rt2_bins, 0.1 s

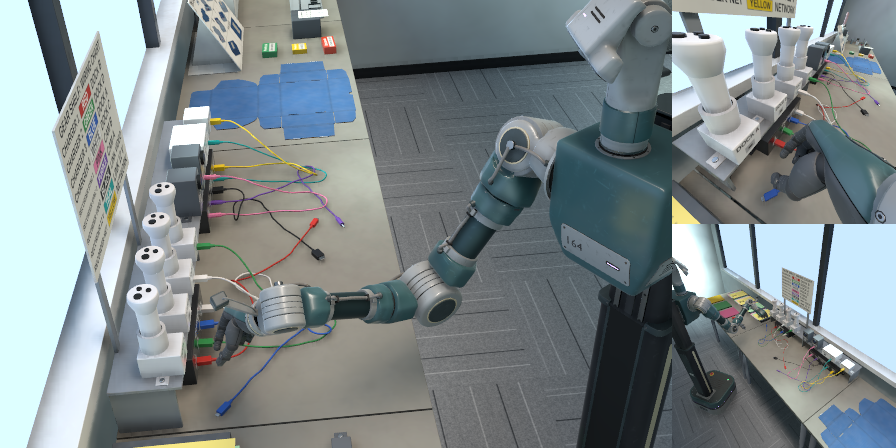R 587 -409 139, 48 -18 -86, -35 -94 0, 13, tips 15 27 125, 15 66 126, 6 43 74, -10 40 66, -21 39 59. Base. Camera 995 636 1168, -45 -69 -57, -82 57 -5

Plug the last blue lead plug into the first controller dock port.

0 126 130 120 128 131 147 218 128 128 128 128 128 128 128 128 128 128 128 128 128 128 128 128 128 128
